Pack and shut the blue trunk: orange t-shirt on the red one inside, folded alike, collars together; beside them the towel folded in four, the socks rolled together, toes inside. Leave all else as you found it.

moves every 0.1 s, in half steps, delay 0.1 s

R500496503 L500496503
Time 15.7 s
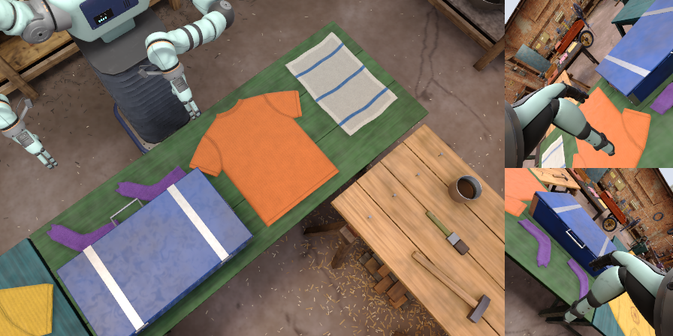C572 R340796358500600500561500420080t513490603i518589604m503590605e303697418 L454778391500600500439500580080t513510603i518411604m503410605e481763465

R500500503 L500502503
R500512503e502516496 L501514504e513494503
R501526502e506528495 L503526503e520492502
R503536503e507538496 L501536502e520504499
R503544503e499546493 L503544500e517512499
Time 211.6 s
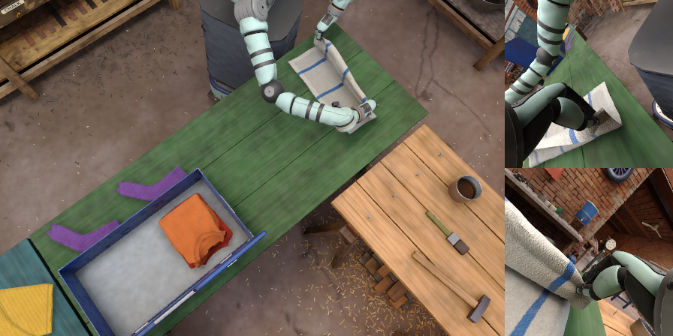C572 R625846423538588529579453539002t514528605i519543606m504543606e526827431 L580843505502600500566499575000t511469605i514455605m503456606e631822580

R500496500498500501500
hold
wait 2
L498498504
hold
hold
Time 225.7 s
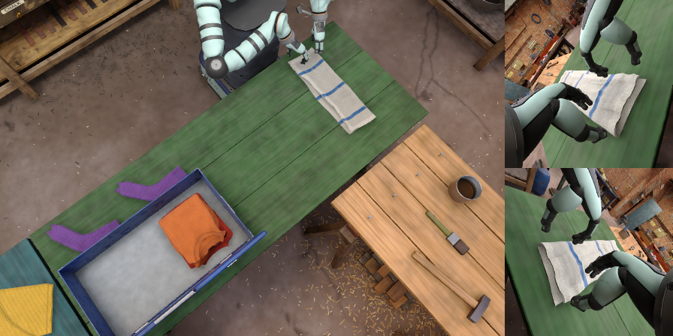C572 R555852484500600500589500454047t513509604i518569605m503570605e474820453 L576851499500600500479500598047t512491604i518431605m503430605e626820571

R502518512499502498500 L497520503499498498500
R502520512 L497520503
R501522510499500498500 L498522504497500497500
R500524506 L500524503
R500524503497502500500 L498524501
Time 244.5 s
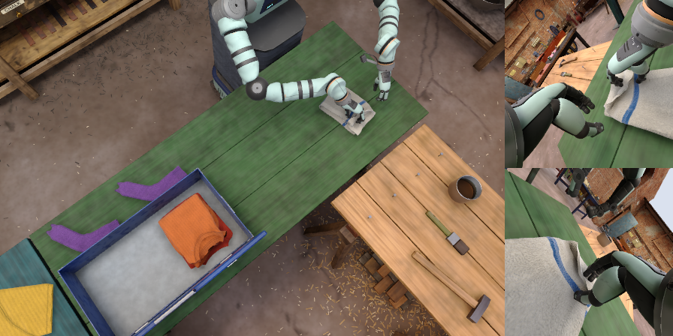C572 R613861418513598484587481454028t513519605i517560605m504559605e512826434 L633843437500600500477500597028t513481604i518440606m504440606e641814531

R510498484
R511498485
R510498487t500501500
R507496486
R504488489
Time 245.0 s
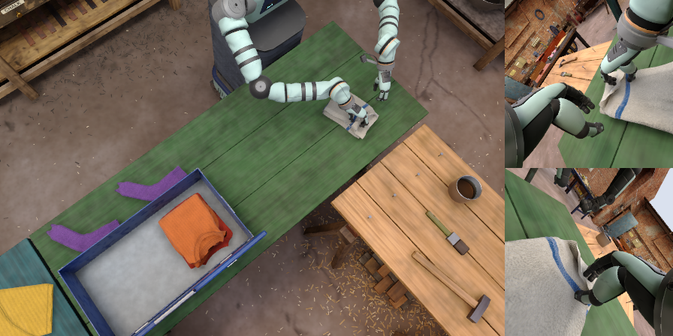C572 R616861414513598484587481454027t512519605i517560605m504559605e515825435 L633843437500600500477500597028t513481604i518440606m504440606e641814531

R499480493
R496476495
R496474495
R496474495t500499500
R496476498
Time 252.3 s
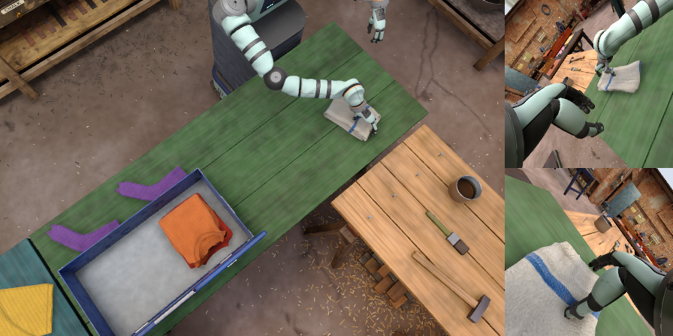C572 R623862411504600495577494436080t513494603i518588604m504589605e529819440 L623813483500600500471500596028t513481604i518440606m504440606e654791566

Rt501501500
hold
hold
hold
Rt500501500
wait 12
Rt500501500
hold
hold
hold
hold
R498498501e505512509
Re508530519
Rt500501500e510540528
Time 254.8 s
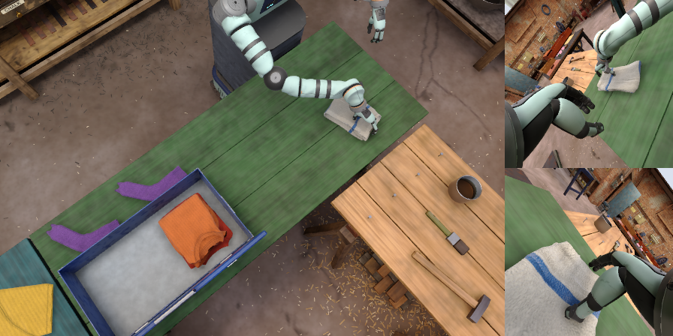C572 R623862411504600495577493436080t513494603i518588604m504589605e529820441 L623813483500600500471500596028t513481604i518440606m504440606e654791566

Re513538531
Re515534534
Rt499505503i500496501m500497500e517530536
R499494498500500500500t500509502i500491501m500492500
R500486497501498502500t500508502m500489501
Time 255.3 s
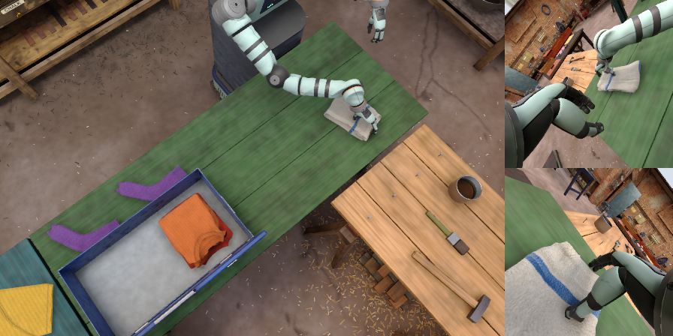C572 R623862412504600495577494436079t513495604i518586605m504587605e532829449 L623813483500600500471500596028t513481604i518440606m504440606e654790566

R503482495503498503500i500494500m500494500
R505482493504498505500i500496500m500495500
R506486495505498503500t500507500i500495501
R509492495505500503500t500517500i500489501m500494500
R510498494507500505500t501525498i500484500m500492500
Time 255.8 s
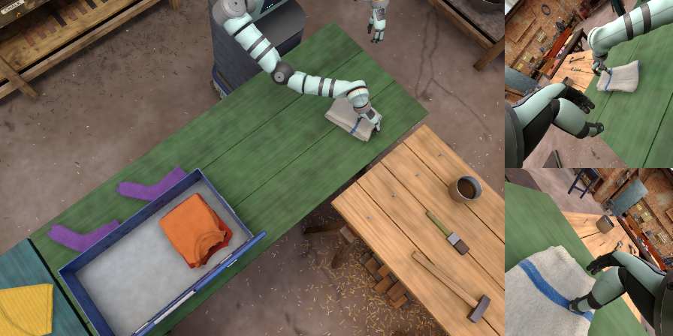C572 R625859410501600499578499437059t513505605i518576606m504577605e536824449 L623813483500600500471500596028t513481604i518440606m504440606e654791566

R510504494507500505500t500495499i500502499m499500500
R509506492505500503500i500508499m500503500
R505506496505500503500t499483500
R496508501m500502500
R491510505
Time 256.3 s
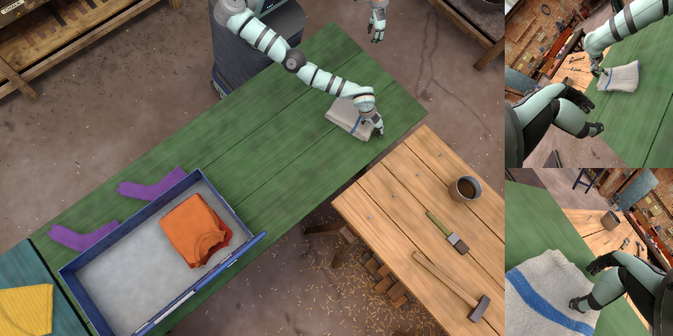C572 R629861408496600505578506438059t513504604i518576605m504576605e546810454 L623813483500600500471500596028t513481604i518440606m504440606e654790566

R490512503500500500500t500498500
R490514503
Re513484513
R490506503t500498500
R491506502
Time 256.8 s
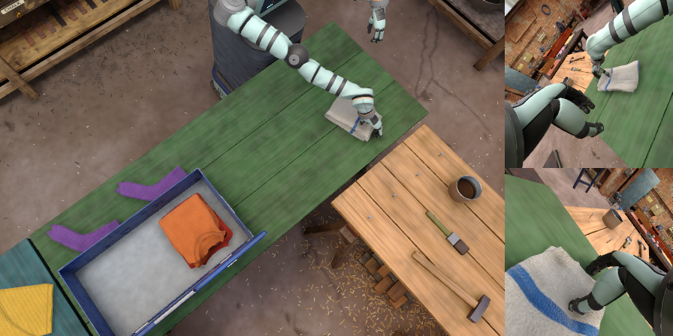C572 R628864408496600506578507438060t513503604i518576605m503577605e548807457 L623813483500600500471500596028t513481604i518440606m504440606e654790566

Rt500497500
hold
R491506505500500503500t500496500
R488506507
R486506509503500503500e484528487
R483506511503500503500t500496500e475544479
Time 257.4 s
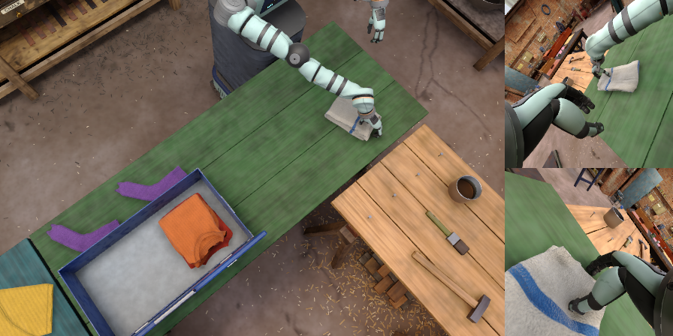C572 R628864409494600506578508438061t513503605i518576605m503577605e549806457 L623813483500600500471500596028t513481604i518440606m504440606e654791565

R483506511501500504500e479538484
R483504511e484524490
R485504507501500502500e491516495
Re497508500
R493506504
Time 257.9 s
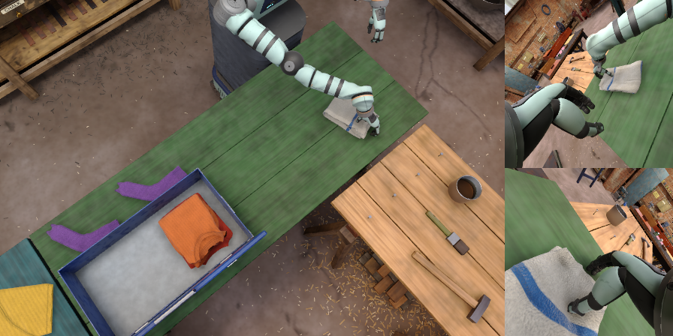C572 R625864411491599508578512438063t512501605i518577605m503577605e544813453 L623813483500600500471500596028t513481604i518440606m504440606e654790566

Rt501499499
Ri500498500m500498500
R491504505t501504500i500494500m500495500
R490504506t500506500
R488504507501500502500t500507501i500494501m500495501
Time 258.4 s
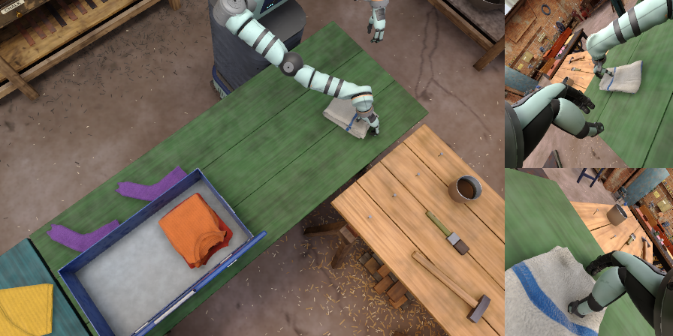C572 R625864411491599508578512438061t512501604i518574605m503575605e544815453 L623813483500600500471500596028t513481604i518440606m504440606e654791565

R488504507t501506500i500494500m500495500
R488504505501502502500t501507500m500495500
R488506505m500495500
R490504506501500502500t501506500i500495500m500495500
R490504506t501506500i500495500m500495500
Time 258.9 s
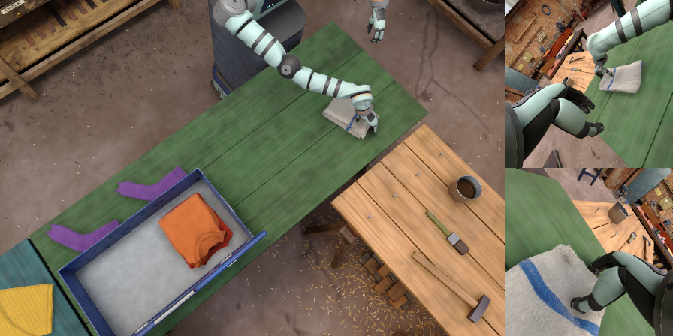C572 R623864412489599509577514438047t512508604i518568605m503568605e542817452 L623813483500600500471500596028t513481604i518440606m504440606e654791565

R488504505501500502500t501505501i500495500m500495500
R488504505501500502500t501505501i500495500m500495500
R491504505501500502500t501505500i500495500m500495500
R491504505i500495500m500495500
R490504506501500502500t501504500i500495500m500495500
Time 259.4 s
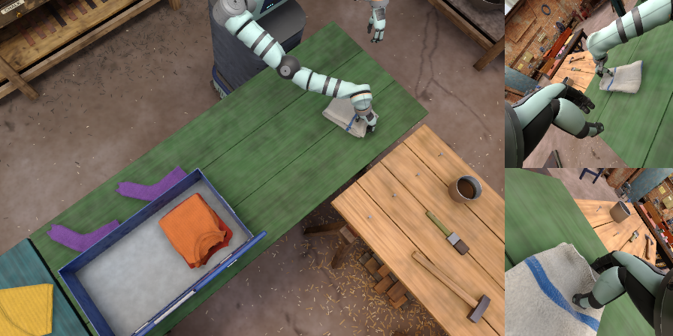C572 R622864413487599510577516438034t512514604i518561605m504561605e541818452 L623813483500600500471500596028t513481604i518440606m504440606e654791565

R490504506t501504500i500495500m500495500
R490504506t500503501i500495500m500495500
R490504506501500502500t501503501i500495500m500495500
R490504506t501503501i500495500m500495500
R490506506t501503500i500495500m500495500
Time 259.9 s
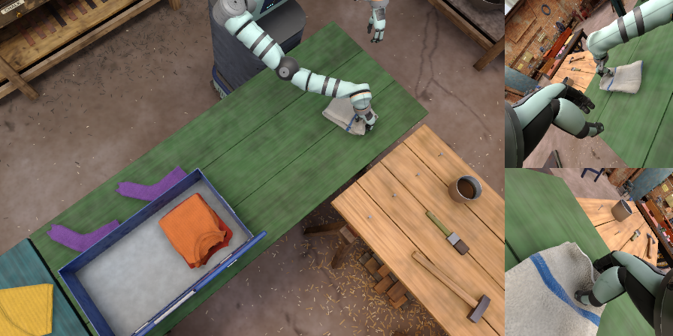C572 R621864414486598511577518439021t512520604i518554605m504554605e540819451 L623813483500600500471500596028t513481604i518440606m504440606e654791565

R488506505t501504500i500494500m500495500
R490506506501500502500i500494500m500494500
Rt500503500i500493499m500494499
Rt501504500i500491499m500493499
Rt501500500i500491499m500493499
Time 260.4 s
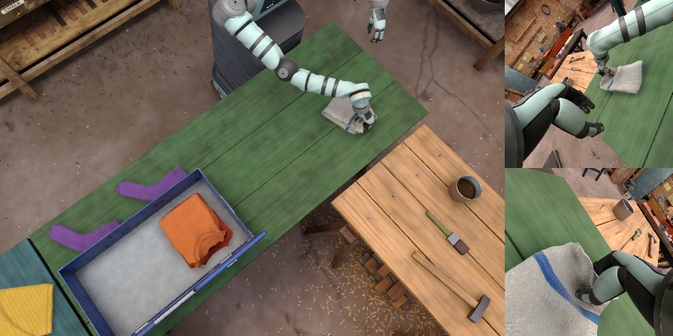C572 R620864415485598512577519439014t512522604i518549606m503549606e539821451 L623813483500600500471500596028t513481604i518440606m504440606e654791565

Rt501503500i500495499m500497499
Rt502516496i499488495m500493497
Rt503529490i498482491m501490494
Rt504534487i498480489m501488494
R493506501
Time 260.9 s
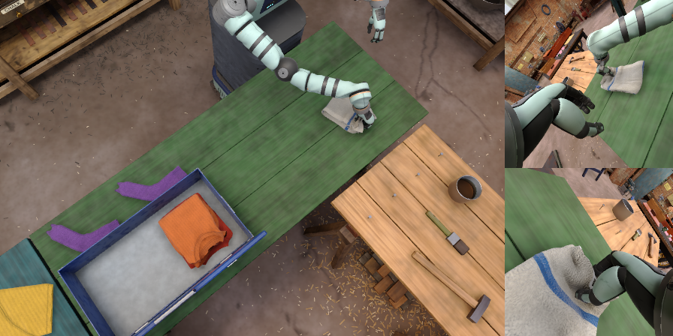C572 R620864415485598512577519439009t512522604i518543606m504546605e539821451 L623813483500600500471500596028t513481604i518440606m504440606e654791565

hold
Rm500489494
R493506501t505531487i498480490m500488494
R493498501499502498500
R491488502497502497500i498479490
R488478505496500495500t504531487
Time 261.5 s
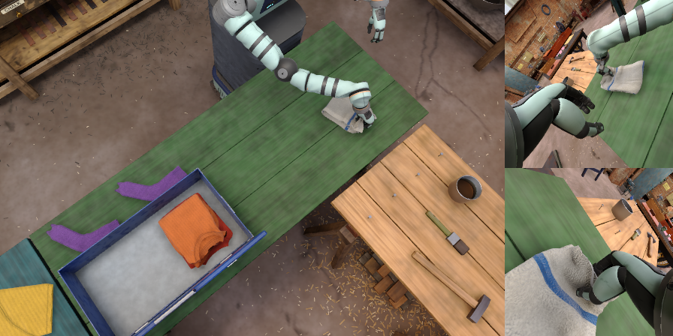C572 R620863415486598511577518438007t512525604i518543606m504545606e539821451 L623813483500600500471500596028t513481604i518440606m504440606e654791565

R487472506496500495500m500488494
R487466506495500494500t504532486i497479489
R486462509495500494500m499488494
R485460510495502494500
R485462510495502494500
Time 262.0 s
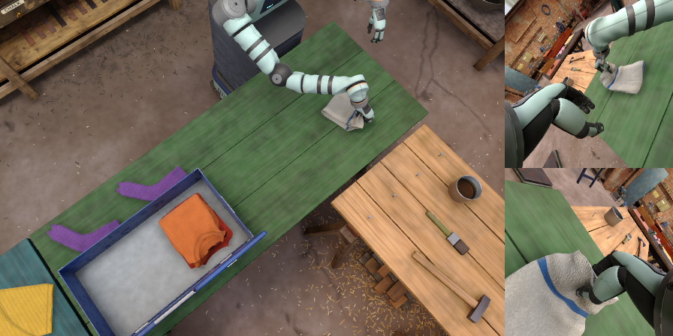C572 R617855416491599507577511437006t512525604i518543606m508544605e534826449 L623813483500600500471500596028t513481604i518440606m504440606e654790566

R486464512495502494500 L497498500
R485466513496502493500
R483466511495502494500
R483470511495502494500
R485474513496502495500e489504493
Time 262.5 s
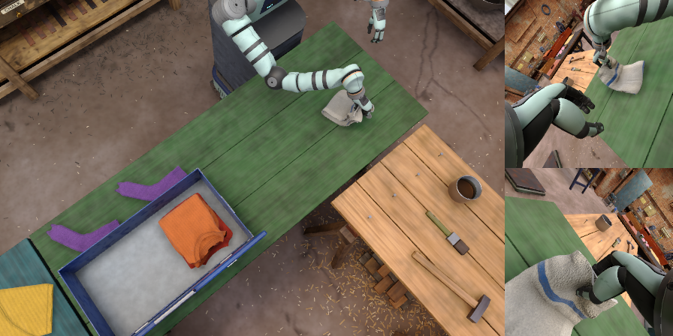C572 R614846419497600502576503435006t512525604i518543606m508544606e530829447 L623813483500600500471500596028t513481604i518440606m504440606e654791566

R486476512496502495500
R490484506
hold
hold
hold
hold
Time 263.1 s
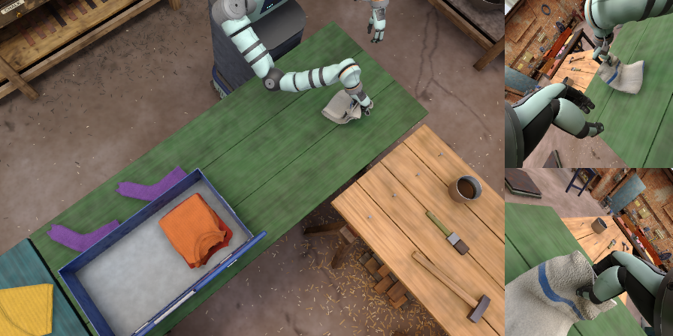C572 R612843421500600500576500435006t512525604i518543606m508544606e528831446 L623813483500600500471500596028t513481604i518440606m504440606e654791566

hold
R489484509
R480472517
R477464519500502500500
R474460519
R471458519500502500500
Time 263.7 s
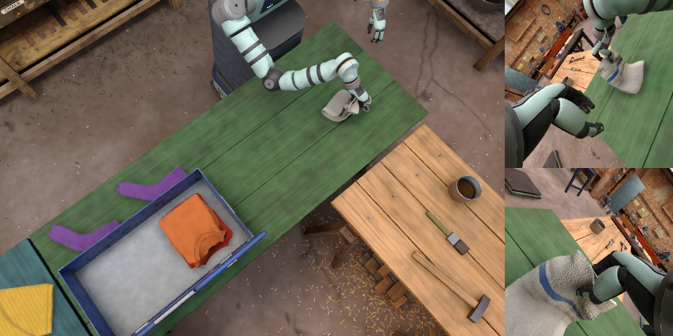C572 R609837424500600500575500434006t512525604i518543606m508544606e528832447 L623813483500600500471500596028t513481604i518440606m504440606e654791566

R469456519
R467450517500502500500
R466448515
R466446513500504500500e496478483
R464444510499504498500e488468471
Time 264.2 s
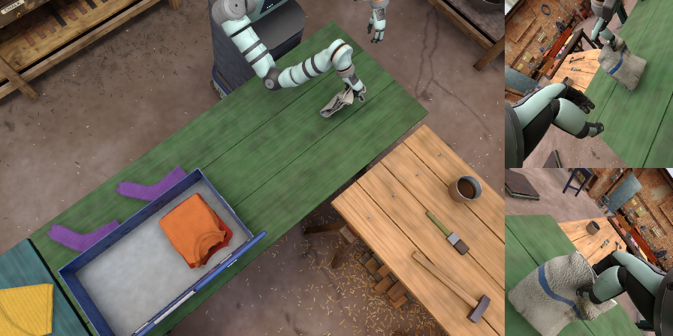C572 R600825428501600500574499432006t512525604i518543606m508544606e529832447 L623813483500600500471500596028t513481604i518440606m504440606e654791566

R461442507499504498500e479462463
R459440503497506497500e469448450
R457440499497506497500e457434442
R458440496499506498500e450424443
R458440493499506498500e447420453
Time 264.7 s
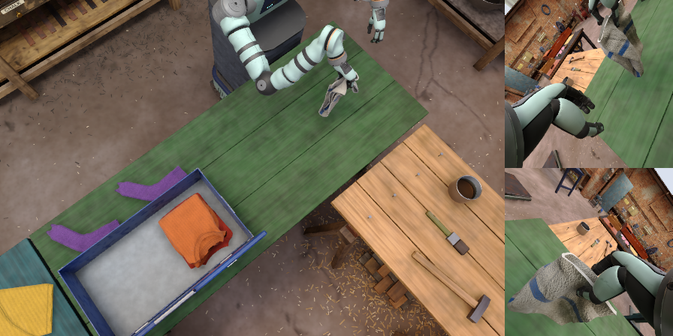C572 R590809429503600497570496429006t512525604i518543606m508545606e521819435 L623813483500600500471500596028t513481604i518440606m504440606e654791566

R460442489499504498500e448424463
R461446488499504498500e449430470
R463450487500504497500e452436477
R464452486500502497500e460452487
R466456484499502498500e474468493
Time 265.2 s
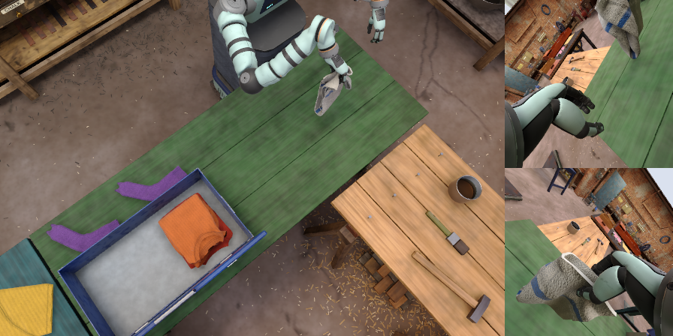C572 R580795425505600495567493426006t511525604i518543606m508545606e506797425 L623813483500600500471500596028t513481604i518440606m504440606e654791565

R467458486499504498500e478478495
R470462486499504498500
R472466485
R476470487499502498500
R486480493
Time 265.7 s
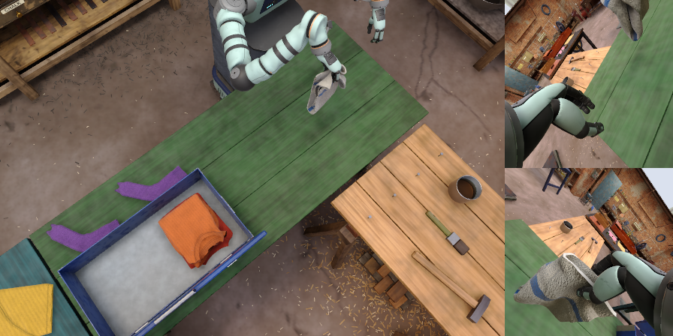C572 R572786421506600494565492424006t511525604i518543606m508545606e499789423 L623813483500600500471500596028t513481604i518440606m504440606e654791566

hold
hold
hold
hold
hold
